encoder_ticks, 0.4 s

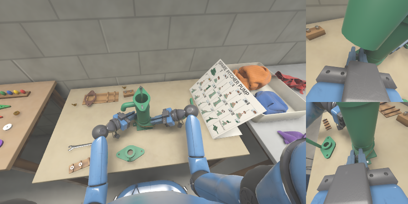R joints 5 4 107 63 -97 -69, 478 -53 77, 12 87 -47, 99 -14 0, 12. L joints 0 -5 112 54 -61 -55, 538 58 77, 62 -71 -34, -75 -66 1, 12. Torso joints 516. Base. Camera 105 -9 716, 63 -7 -78, -11 -99 0
2104,2096,3267,2761,941,1258,12,2048,1991,3324,2664,1360,1422,12,516,0,0,2048

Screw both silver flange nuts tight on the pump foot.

2001,1909,3461,2519,1304,1551,10,2123,2200,3069,2849,979,1165,9,515,0,0,2048
